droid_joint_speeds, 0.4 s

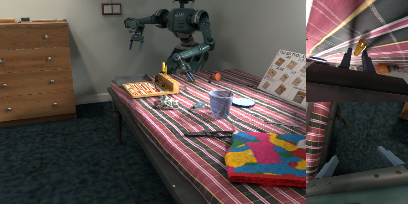R joints 77 53 -83 123 -117 84 -111, 444 -195 178, 34 0 -94, 0 -100 0, 110. L joints 48 41 -68 74 30 -104 -48, 465 427 16, -13 67 -73, -98 -19 -1, 28. Torso joints 202. Base. Camera 2179 1524 575, -71 -62 -34, -66 75 0

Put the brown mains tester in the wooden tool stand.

[0.00, 0.00, 0.00, 0.00, 0.00, 0.00, 0.00, 0.00, 0.00, -0.01, 0.00, -0.01, 0.00, 0.01, 0.00, 1.00, 0.000, 0.000, 0.000, 0.000]
